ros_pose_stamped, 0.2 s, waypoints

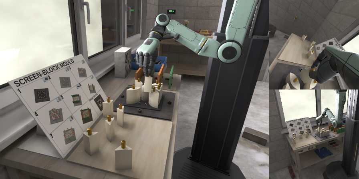R 266 -338 197, 5 -1 -100, 99 -11 5, 0, tips 20 41 148, 22 67 150, 8 54 76, -13 52 67. Base. Camera 1012 54 466, -78 -48 -40, -53 84 2
pose: {position: {x: 0.2655, y: -0.3376, z: 0.1974}, orientation: {x: 0.744, y: 0.667, z: 0.017, w: 0.020}}
gripper: {position: 0.0004}
thumb: {thumb_x: 0.0201, thumb_y: 0.0408, thumb_z: 0.1481}
index: {index_x: 0.0224, index_y: 0.0669, index_z: 0.1500}
middle: {middle_x: 0.0081, middle_y: 0.0538, middle_z: 0.0757}
ring: {ring_x: -0.0134, ring_y: 0.0522, ring_z: 0.0672}
base: {forward: 0.0000, left: 0.0000, turn_left: 0.000}

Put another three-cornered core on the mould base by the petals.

pose: {position: {x: 0.2666, y: -0.3374, z: 0.1773}, orientation: {x: 0.744, y: 0.668, z: 0.018, w: 0.021}}
gripper: {position: 0.0000}
thumb: {thumb_x: 0.0217, thumb_y: 0.0572, thumb_z: 0.1431}
index: {index_x: 0.0248, index_y: 0.0506, index_z: 0.1439}
middle: {middle_x: 0.0081, middle_y: 0.0529, middle_z: 0.0762}
ring: {ring_x: -0.0134, ring_y: 0.0523, ring_z: 0.0672}
base: {forward: 0.0001, left: 0.0001, turn_left: 0.000}
